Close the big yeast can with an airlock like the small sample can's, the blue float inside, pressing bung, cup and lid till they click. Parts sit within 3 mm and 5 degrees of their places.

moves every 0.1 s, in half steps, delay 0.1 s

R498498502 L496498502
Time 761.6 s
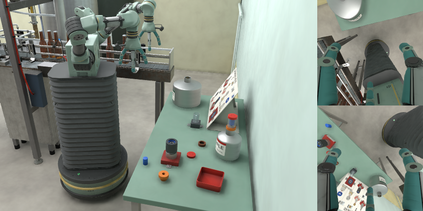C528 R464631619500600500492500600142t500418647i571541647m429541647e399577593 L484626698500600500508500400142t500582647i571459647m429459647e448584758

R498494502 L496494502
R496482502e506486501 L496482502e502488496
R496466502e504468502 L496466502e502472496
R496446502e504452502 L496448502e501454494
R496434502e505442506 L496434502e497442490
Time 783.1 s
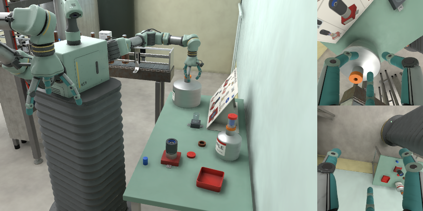C528 R415601448500600500554500584142t500418647i571541647m429541647e347547466 L553676676501600501462501408064t500540646i534480646m466480647e484613693

L509550362498476500500
L509548360498476500500
Re502500500 L509548362498476500500e568482442
L509550362498476500500
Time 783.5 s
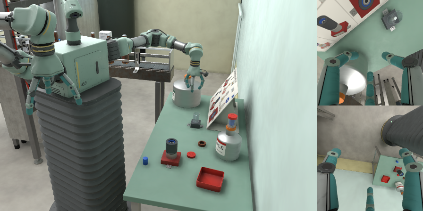C528 R415601448500600500554500584142t500418647i571541647m429541647e347547466 L555684657500600501473501404063t500540646i534480646m466480647e491611688

L512548364498476500500
L510550366498476500500
L508558385498478500500
L504566407498478498500
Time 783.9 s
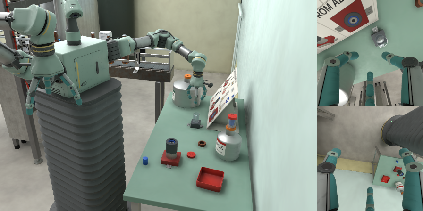C528 R415601448500600500554500584142t500418647i571541647m429541647e347547466 L557694633500600500487500401063t500540646i534480646m466480647e505609674

L502562441500482498500
L500550466
L499530486
hold
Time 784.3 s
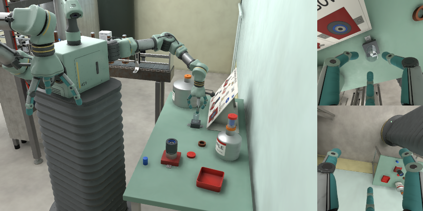C528 R415601448500600500554500584142t500418647i571541647m429541647e346547466 L557703625500600500494500400063t500540646i534480646m466480647e510612667

hold
hold
hold
L498516498t500498500i497502500m504502499
L498534496t500487497i483509495m518510494
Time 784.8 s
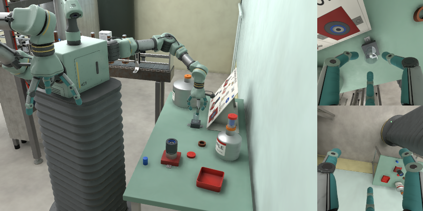C528 R415601448500600500554500584142t500418647i571541647m429541647e346547466 L557703625500600500495500400063t500540646i534480646m466480647e510613667

L496544496t500497500i496502500m505503499
L496540496t500486497i483510495m516509495
L496526500t500505502i507496503m491495503
L498512500i508496502
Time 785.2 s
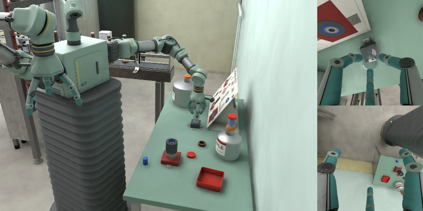C528 R415601448500600500554500584142t500418647i571541647m429541647e347547466 L557710624500600500494500400037t500529645i522487644m479488644e511615665

Lt500509502i512493503m488493503
Li505497501m495497501
Lt500501500
hold
L498498498t500495500i495503500m505503500
L498502498
